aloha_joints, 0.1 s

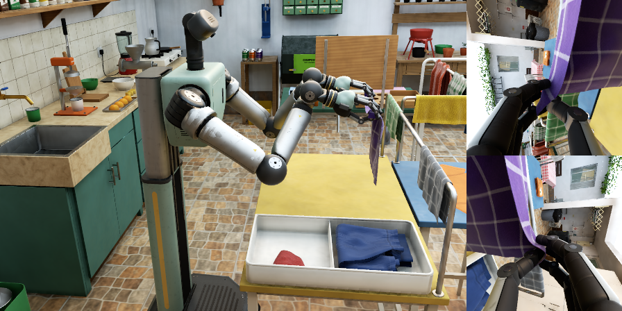R joints 57 17 -56 110 66 -86 -9, 703 -84 410, 95 0 -32, 32 0 95, 0, tips 0 -8 146, 23 -4 145, 0 9 149, -23 -4 144. L joints 40 16 -27 118 10 -83 21, 703 150 408, 95 0 -32, -32 0 -95, 0, tips 0 3 145, 23 1 145, 0 -12 149, -23 1 145. Torso joints 744. Base. Camera 504 -1614 869, -18 91 -37, 98 18 -4
[0.694, 0.283, -0.463, 2.059, 0.169, -1.445, 0.369, 0.00, 0.000, 0.003, 0.145, 0.023, 0.001, 0.145, 0.000, -0.012, 0.149, -0.023, 0.001, 0.145, 0.990, 0.288, -0.979, 1.924, 1.159, -1.505, -0.153, 0.00, 0.000, -0.008, 0.146, 0.023, -0.004, 0.145, 0.000, 0.009, 0.149, -0.023, -0.004, 0.144, 0.744, 0.000, 0.000, 0.000]

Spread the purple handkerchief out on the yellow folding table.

[0.647, 0.302, -0.480, 2.055, 0.178, -1.419, 0.382, 0.00, 0.000, -0.007, 0.140, 0.023, 0.001, 0.145, 0.000, 0.001, 0.145, -0.023, 0.001, 0.145, 0.914, 0.273, -0.955, 1.919, 1.143, -1.466, -0.167, 0.00, 0.000, 0.001, 0.141, 0.023, -0.004, 0.145, 0.000, -0.002, 0.145, -0.023, -0.004, 0.145, 0.744, 0.000, 0.000, 0.000]
